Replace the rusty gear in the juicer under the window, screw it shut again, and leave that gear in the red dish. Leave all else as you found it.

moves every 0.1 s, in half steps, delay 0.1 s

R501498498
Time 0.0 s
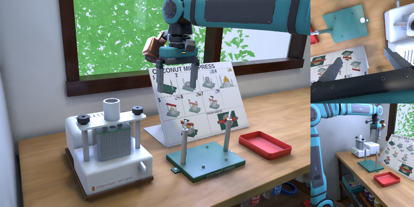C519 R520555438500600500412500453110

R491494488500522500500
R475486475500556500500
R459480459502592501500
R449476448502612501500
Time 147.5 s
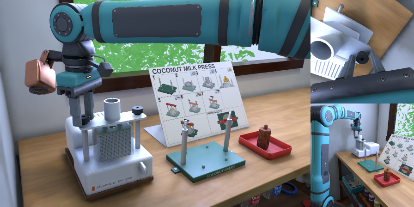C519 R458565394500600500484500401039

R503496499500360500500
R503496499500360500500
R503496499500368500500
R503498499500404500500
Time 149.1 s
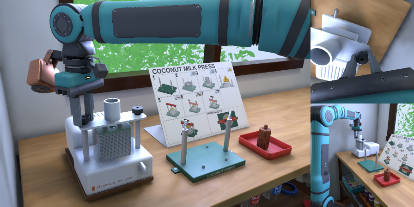C519 R458565394500600500434500425029

R503498499501640503500
R503498499501640503500
R503498499499640502500
R503498499499640502500
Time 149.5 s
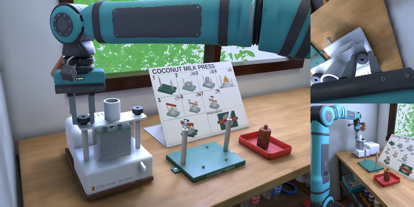C519 R458565394500600500400500506029

R503498499500642500500
R503498499500642500500
R503498499500642500500
R503498499500628500500
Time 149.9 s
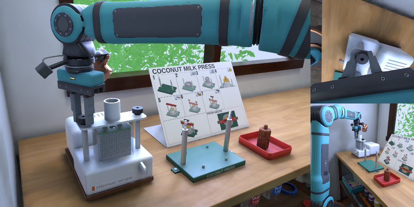C519 R458565394500600500427500569030

R503498499500610500500
R503496499500586500500
R503496499500566500500
R503496499500542500500
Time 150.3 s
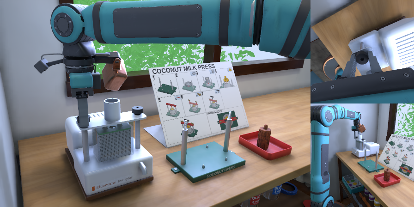C519 R458565394500600500479500598030

hold
hold
hold
hold
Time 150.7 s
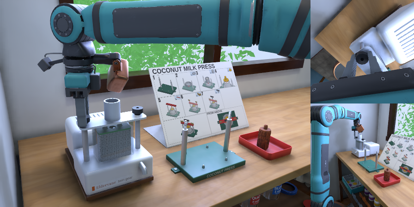C519 R458565394500600500492500600029

R503496499500502500513
hold
hold
R503498499
